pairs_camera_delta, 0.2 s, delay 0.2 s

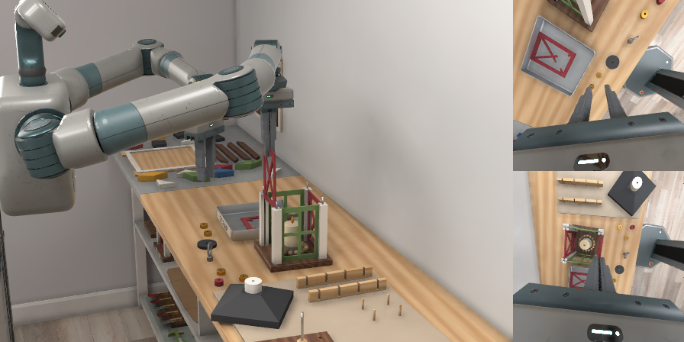R 33 -52 2104, 3 97 24, -97 9 -24, 2. L -146 11 2294, 1 95 32, -57 27 -78, 31. Base. Camera 918, -1 -95 -31

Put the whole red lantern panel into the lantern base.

R: position x=+1 y=+24 z=-2 rotation rx=+3.7 ry=-0.3 rz=+1.0 grip=-2 | L: position x=+0 y=+0 z=+0 | base forward=+0 left=+0 turn_left=+0.0
